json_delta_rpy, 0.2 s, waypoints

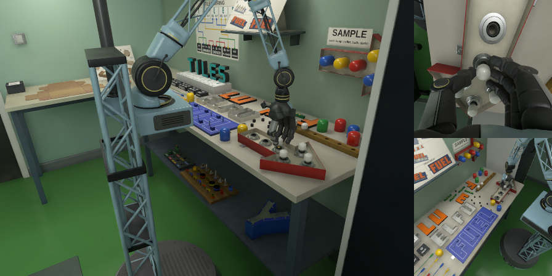R 565 -130 85, 0 0 -100, 95 31 0, 27, tips 0 -25 176, 30 21 177, 0 25 178, -30 19 177. Camera -163 -1074 630, 34 84 -42, 92 -39 -4

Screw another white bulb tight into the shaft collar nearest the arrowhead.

{"arm": {"position": {"x": 0.1, "y": 0.0, "z": -1.1}, "rotation": {"roll": 0.0, "pitch": 0.0, "yaw": -28.5}, "grip": 0.08, "thumb": {"thumb_x": 0.0, "thumb_y": 4.3, "thumb_z": -1.2}, "index": {"index_x": 0.0, "index_y": -0.5, "index_z": 0.1}, "middle": {"middle_x": 0.0, "middle_y": -7.2, "middle_z": -1.9}, "ring": {"ring_x": 0.0, "ring_y": -0.5, "ring_z": 0.1}}}
